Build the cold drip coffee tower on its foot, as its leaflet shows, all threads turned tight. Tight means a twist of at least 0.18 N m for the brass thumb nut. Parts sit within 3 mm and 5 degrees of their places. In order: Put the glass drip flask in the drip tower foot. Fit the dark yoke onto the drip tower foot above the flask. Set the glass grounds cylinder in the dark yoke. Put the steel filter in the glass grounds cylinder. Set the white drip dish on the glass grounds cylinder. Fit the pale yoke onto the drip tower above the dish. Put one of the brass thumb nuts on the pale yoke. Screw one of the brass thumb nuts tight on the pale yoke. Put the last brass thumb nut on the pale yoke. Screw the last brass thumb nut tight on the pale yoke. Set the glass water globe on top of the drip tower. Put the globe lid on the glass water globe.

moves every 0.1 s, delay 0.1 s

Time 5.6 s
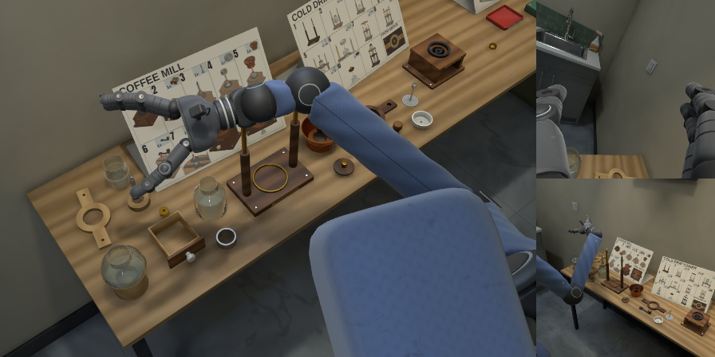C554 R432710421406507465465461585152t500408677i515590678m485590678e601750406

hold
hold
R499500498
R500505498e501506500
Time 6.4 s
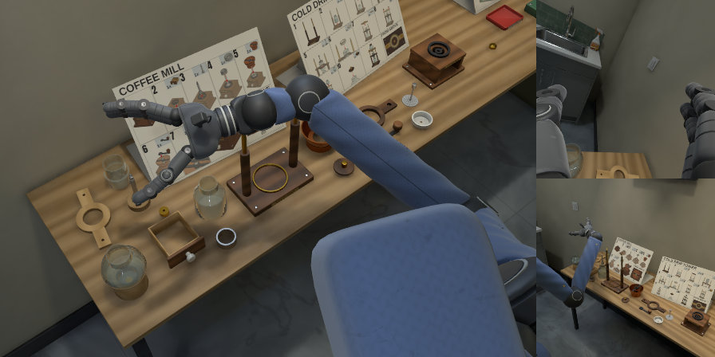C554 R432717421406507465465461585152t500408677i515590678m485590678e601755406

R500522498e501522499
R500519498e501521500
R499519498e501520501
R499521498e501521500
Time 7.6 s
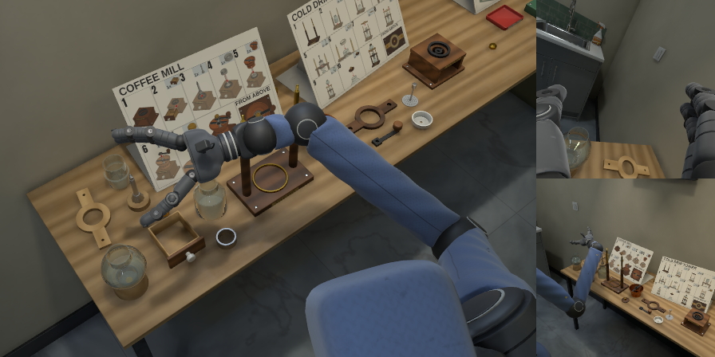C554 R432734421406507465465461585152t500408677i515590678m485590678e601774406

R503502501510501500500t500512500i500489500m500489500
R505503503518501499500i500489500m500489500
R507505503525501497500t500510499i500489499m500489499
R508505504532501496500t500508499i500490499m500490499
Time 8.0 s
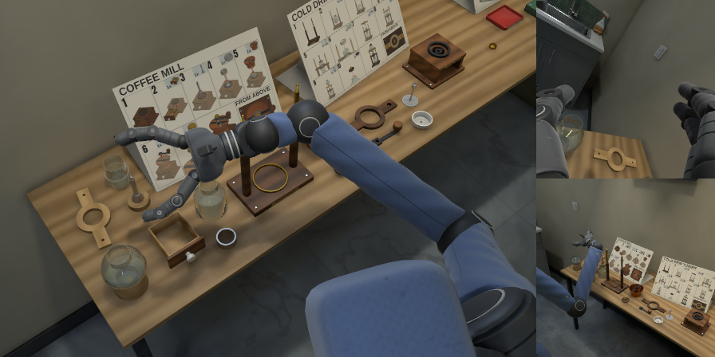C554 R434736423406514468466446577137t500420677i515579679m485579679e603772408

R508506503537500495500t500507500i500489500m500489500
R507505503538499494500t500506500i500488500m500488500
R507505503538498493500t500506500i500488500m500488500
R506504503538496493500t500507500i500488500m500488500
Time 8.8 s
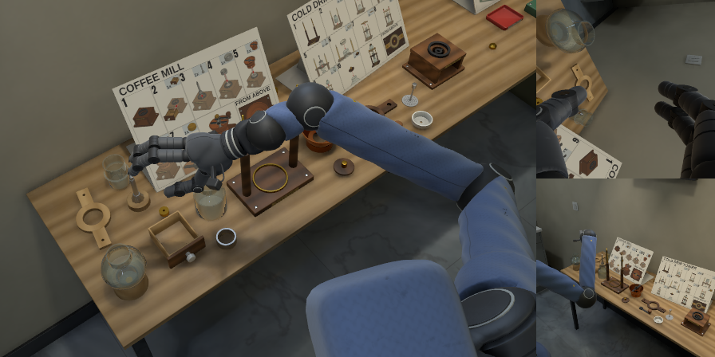C554 R440743427413549496451414488091t500437677i515551678m485551678e610750423

R505505501535489489500t500510500i500495500m500495500
R505505501535488488500t500509500i500496500m500496500
R505505501534487488500t500511500i500498500m500498500
R505504501533486488500t500502500i500497500m500497500
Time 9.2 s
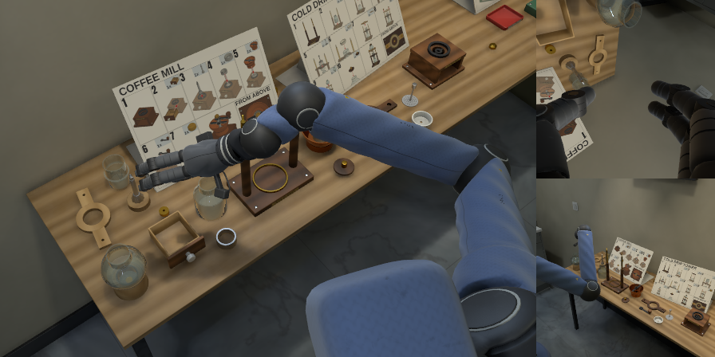C554 R442745429421560511446440441071t500449677i515543678m485543678e607741429

R505505501533485487500t500511499i500489499m500489499
R505506501533483486500t500505500i500499500m500499500
R505506502531482485500t500512498i500493499m500493499
R506506502530482485500t500500501i500505500m500505500
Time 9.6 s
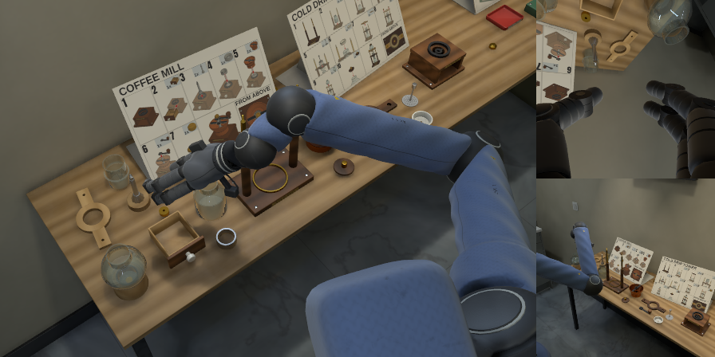C554 R445749431429566524461491409055t500459676i515537678m485537678e602735434

R506506501529481485500t500498500
R505506501529480485500t500496501
R505506502528479484500
R505506502527479483500
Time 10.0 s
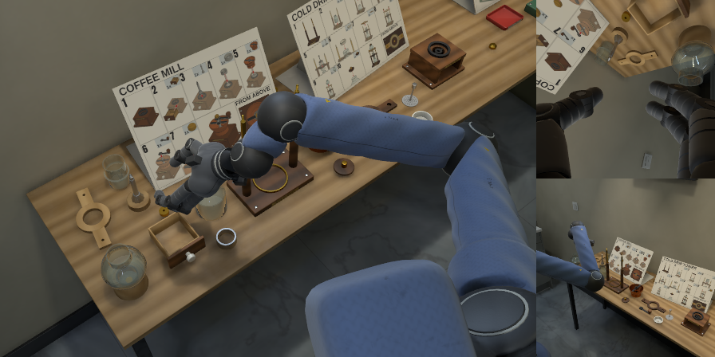C554 R447752432434568532487531406060t500458677i515541678m485541678e599732436

R506506502527478482500
R506507502527478482500
R506507502525478482500
R506506502525478481500e498476509
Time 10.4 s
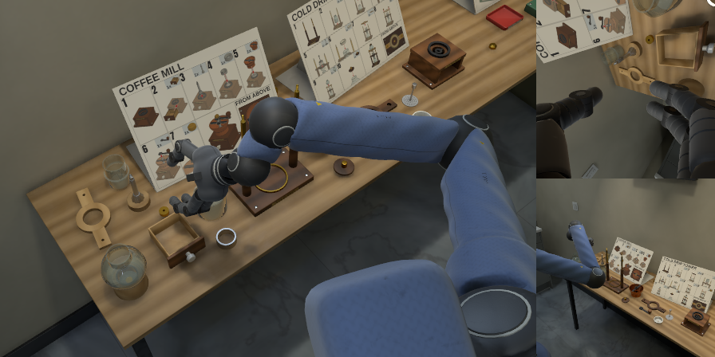C554 R450755434440570539527563427061t500457677i515541678m485541678e596729438

R505506502524478480500e500460515
R506506503524479480500e496466512
R506507502522479479500e492475509
R506507501521480479500e489475509
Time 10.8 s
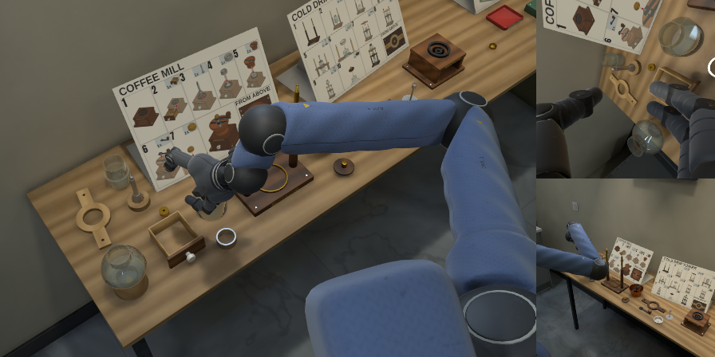C554 R453759436446571546563570466061t500457677i515541678m485541678e594717442

R505505502520482479500e485477509
R504506501518484480500e482475509
R504505501516485481500e482464510
R505505501516486482500e482453511
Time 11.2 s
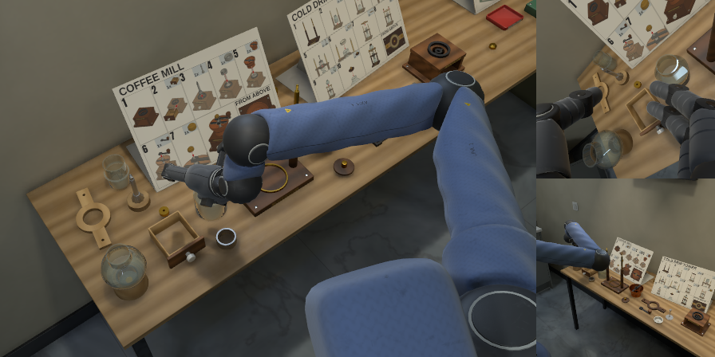C554 R455762437454572553585552503061t500457677i515541678m485541678e587707446

R505504501514488483500e478451509
R504504501513489483500e473450507
R504505502513489482500e469451505
R504506502513489481500e465448502
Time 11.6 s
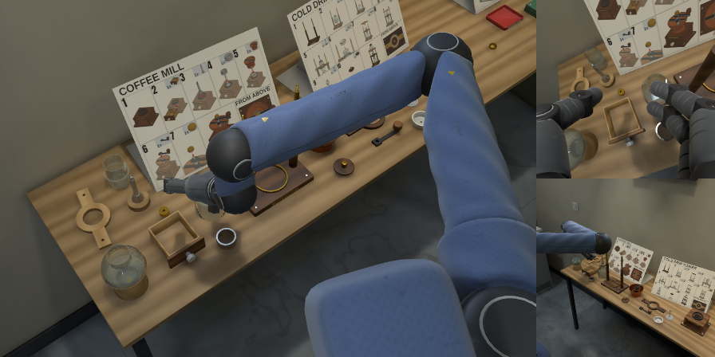C554 R457765439461569561592524531061t500457677i515541678m485541678e573682450

R505506502513488480500e459445499
R507507503513488479500e452444495
R512513507511490481500e462455493
R515513512509493485500e477464494
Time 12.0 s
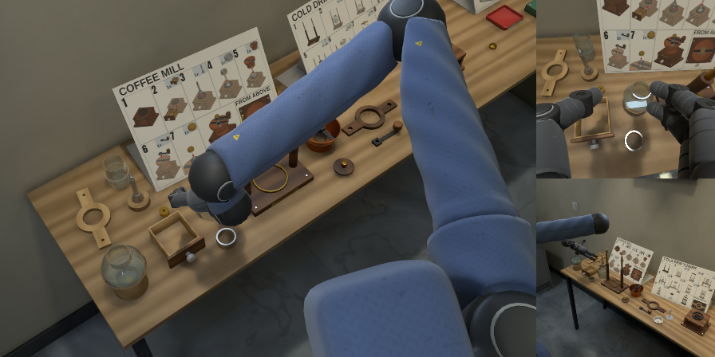C554 R460768441468567567588495547061t500457677i515541678m485541678e559665450

R517516512505496491500e493477496
R514512511e507490499
R509506506
hold
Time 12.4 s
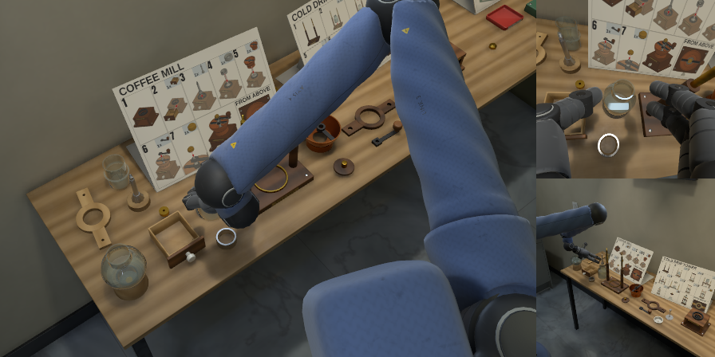C554 R466774447472565570585482550061t500457677i515541678m485541678e554653448

hold
hold
hold
hold
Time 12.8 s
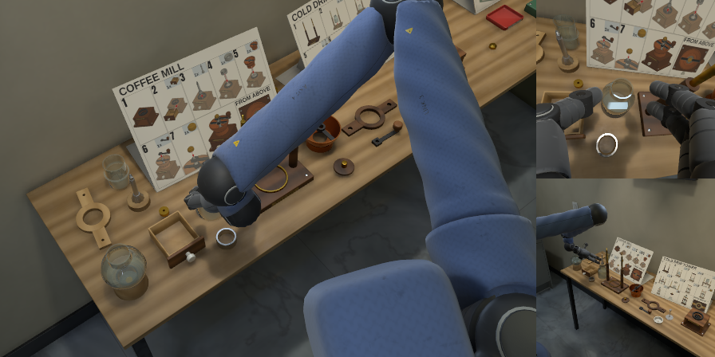C554 R466774447472566570585483551061t500457677i515541678m485541678e555654448

hold
R500498496
hold
R499497497
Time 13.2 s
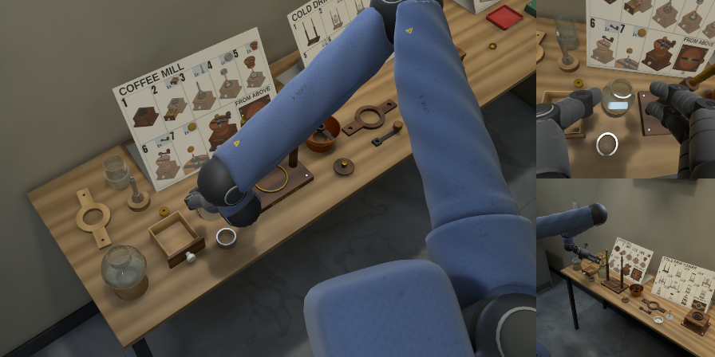C554 R467774447472566570585483551061t500457677i515541678m485541678e555653448

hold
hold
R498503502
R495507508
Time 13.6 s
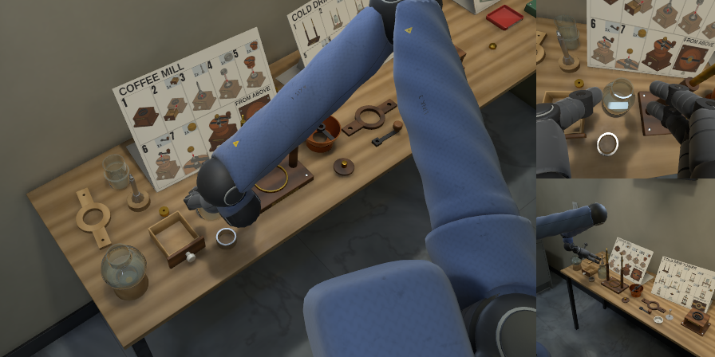C554 R466774447472566570585483551061t500457677i515541678m485541678e555653448

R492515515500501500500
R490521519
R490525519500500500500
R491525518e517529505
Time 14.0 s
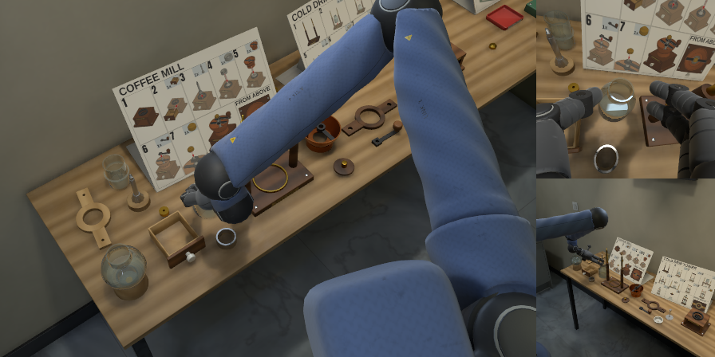C554 R463782454473566570585482549061t500457677i515541678m485541678e556659449

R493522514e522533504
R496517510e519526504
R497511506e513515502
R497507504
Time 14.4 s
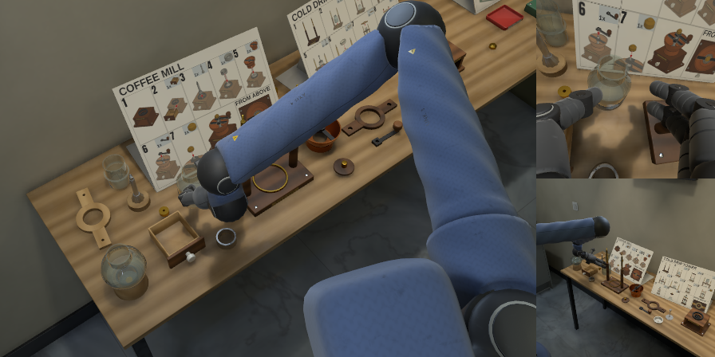C554 R460791460473566570585482550061t500457677i515541678m485541678e560669450

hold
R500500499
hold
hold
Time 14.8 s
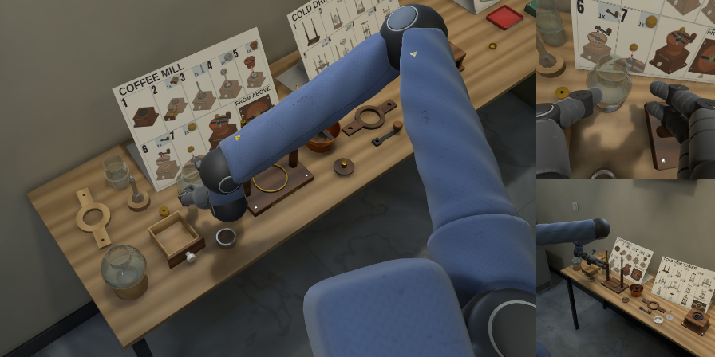C554 R460792461473566570585482550061t500457677i515541678m485541678e562671450

R499491498
R498483498
R493474498499499502500
R488470499498498503500
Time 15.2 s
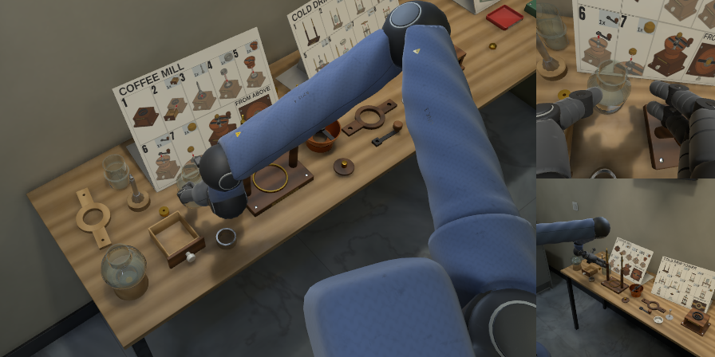C554 R459787461471566569585484551061t500457677i515541678m485541678e564668450

R484477503499499502500
R480489506500500500500
R481507510501501498500
R485519514502502497500
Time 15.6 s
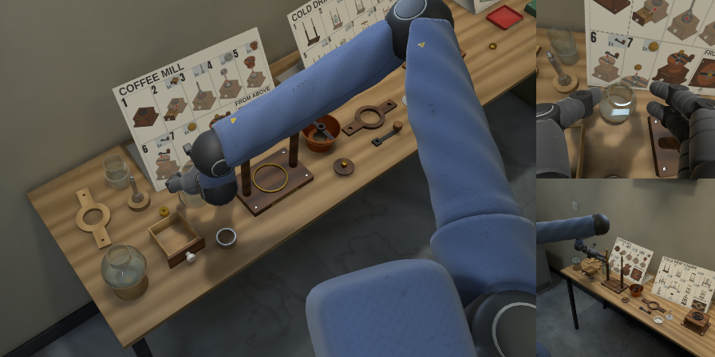C554 R452781463470566569584485551061t500457677i515541678m485541678e562665450

R491523514e487514499
R495519511e496511500
R498514508e501508500
R498508505
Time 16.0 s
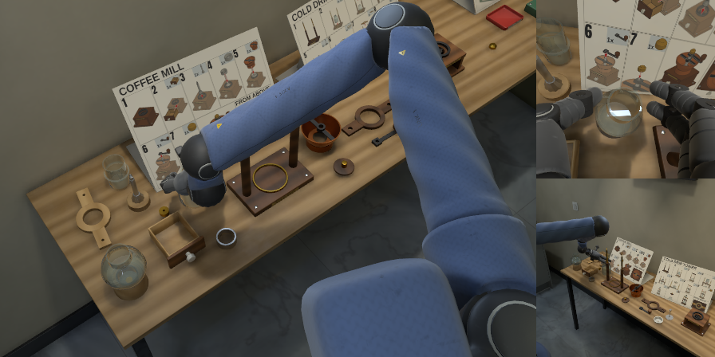C554 R449791469473566570585482550061t500457677i515541678m485541678e556670450

R498503502
hold
R500499498
hold
Rt500504500i500496501m500496501
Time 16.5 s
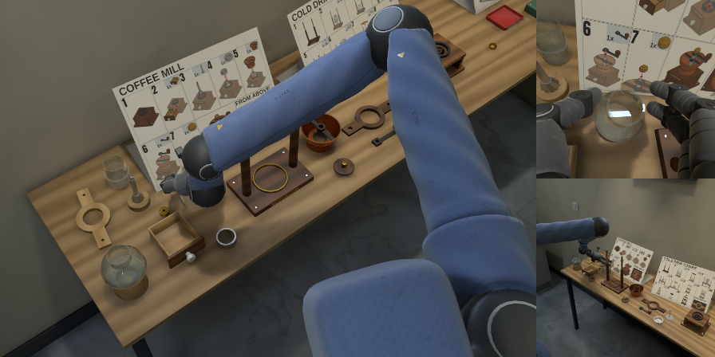C554 R448793471473566570585482550061t500457677i515541678m485541678e556671450

Rt500512500i500489501m500489501
Rt500512500i500488500m500488500
Rt500513500i500487500m500487500
Rt500502499i500498499m500498499
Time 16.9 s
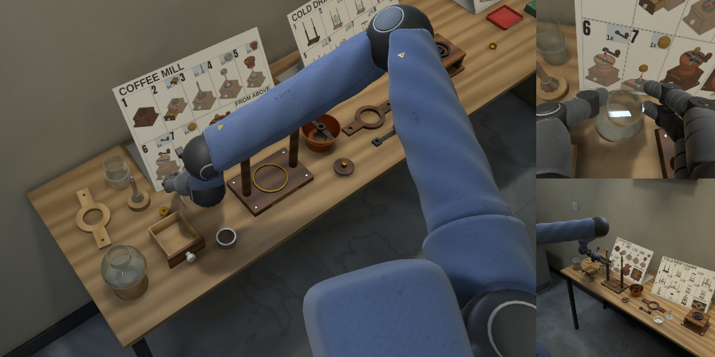C554 R448793471473566570585483550041t500468677i515531678m485532678e556671450

Rt500505498i500498499m500496499
Rt500509496i500497498m500493497
Rt500511496i500494498m500491497
Rt500511497i500494498m500489497
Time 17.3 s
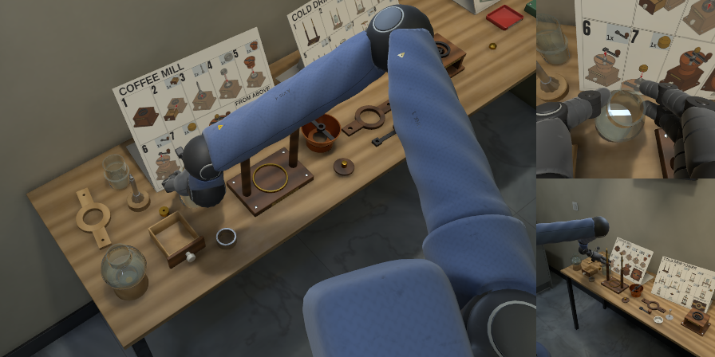C554 R448793471473566570585483550037t500470676i515526677m485532678e556671450

hold
Rm500488497
Ri500498500m500487497
hold
R500497498
R500491498
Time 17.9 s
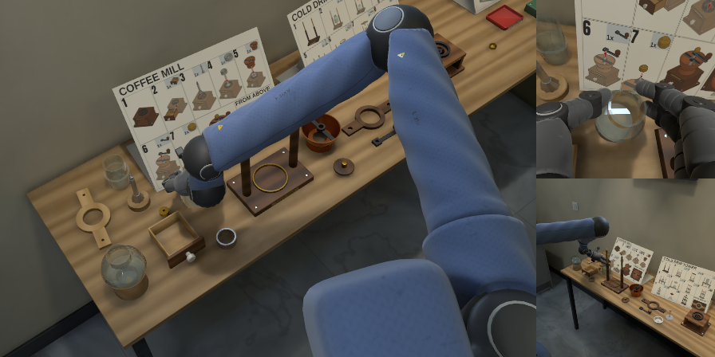C554 R448793471473566570585482550033t500471676i515522676m485532678e556671450

R500484498
R502478495
R507475490500499500500
R516473481500497500500
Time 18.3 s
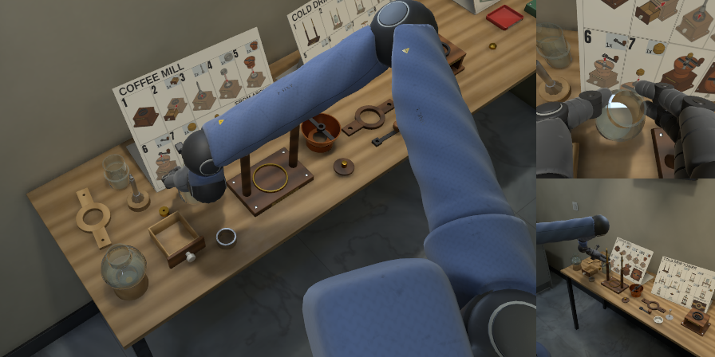C554 R449787470472566570585483550033t500471676i515522676m485532678e557669450

R526473472500495500500
R537477467500493499500
R544481466500492499500e555490498
R549488470500492500500e568497496
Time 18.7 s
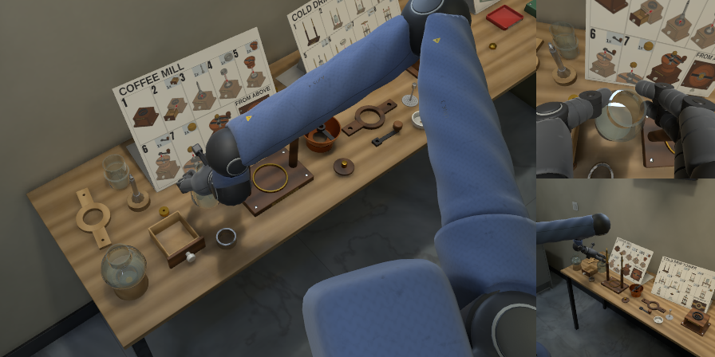C554 R463776457466566567580483558033t500471676i515522676m485532678e575662450

R552494476500493500500e577502492
R550499486500495500500e577503488
R547501495500497500500e579507482
R545502503500498500500e583514478
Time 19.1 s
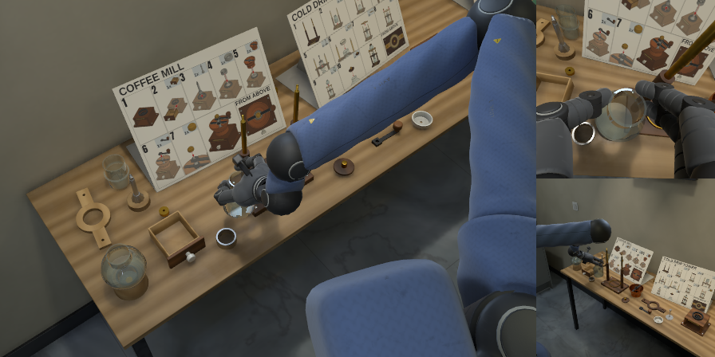C554 R484776451461566564575483564033t500471676i515522676m485532678e604662446

R544504513e585519471
R542504522500499500500e580519470
R538506529e574525467
R530506530e561529469
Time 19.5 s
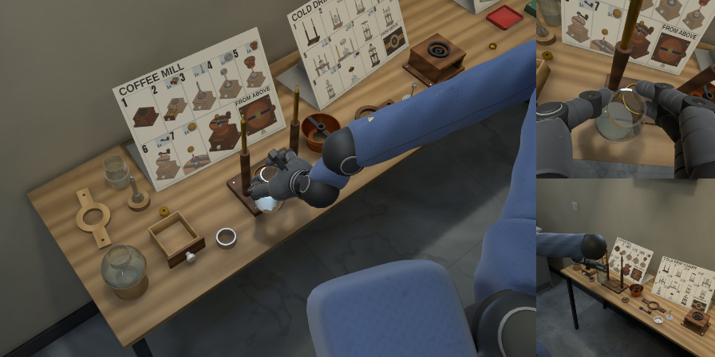C554 R499778458461566564574482564033t500471676i515522676m485532678e628667438

R522507525e543524475
R515505518
R507502509
R503500503
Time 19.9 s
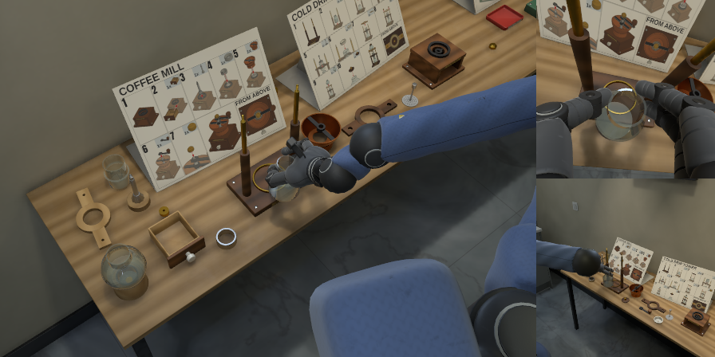C554 R508781468460566563574482565033t500471676i515522676m485532678e645675429

hold
hold
R496499503
R491500509500501499500
